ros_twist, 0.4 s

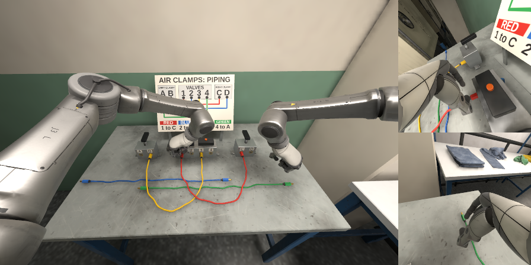R 513 -355 108, 33 -9 -94, -66 -74 -17, 14, tips 16 29 122, 18 72 124, 7 47 80, -11 44 71. L 609 82 69, 11 0 -99, 9 -100 1, 14, tips 16 -29 122, 18 -72 123, 7 -47 80, -11 -44 71. Base. Camera 143 -4 579, 78 -2 -63, -2 -100 0

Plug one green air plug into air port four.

right_twist: {linear: {x: -0.031, y: -0.010, z: -0.014}, angular: {x: 0.13, y: -0.03, z: -0.43}}
right_gripper: {position: 0.014}
right_thumb: {thumb_x: 0.000, thumb_y: 0.000, thumb_z: 0.000}
right_index: {index_x: 0.000, index_y: 0.000, index_z: 0.000}
right_middle: {middle_x: 0.000, middle_y: 0.000, middle_z: 0.000}
right_ring: {ring_x: 0.000, ring_y: 0.000, ring_z: 0.000}
left_twist: {linear: {x: -0.069, y: 0.054, z: 0.071}, angular: {x: -0.15, y: -0.15, z: 0.58}}
left_gripper: {position: 0.014}
left_thumb: {thumb_x: 0.000, thumb_y: 0.000, thumb_z: 0.000}
left_index: {index_x: 0.000, index_y: 0.000, index_z: 0.000}
left_middle: {middle_x: 0.000, middle_y: 0.000, middle_z: 0.000}
left_ring: {ring_x: 0.000, ring_y: 0.000, ring_z: 0.000}
cmd_vel: {linear: {x: 0.000, y: 0.000}, angular: {z: 0.000}}
